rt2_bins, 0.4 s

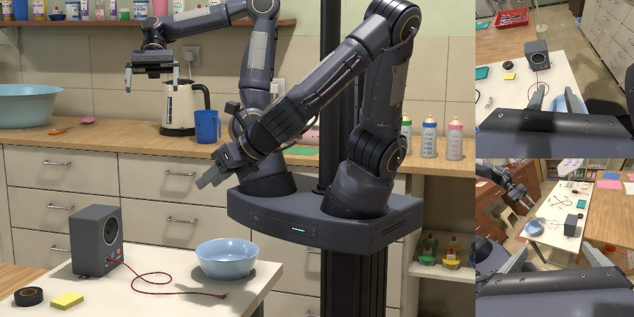R 295 -330 1186, 57 58 -58, 71 -70 0, 110. L 466 48 1034, 17 -75 -64, -99 -12 -12, 40. Camera 1403 1010 1404, -71 -67 -23, -68 73 -2

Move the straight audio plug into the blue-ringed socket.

0 128 128 128 128 128 128 0 168 86 82 125 139 152 191
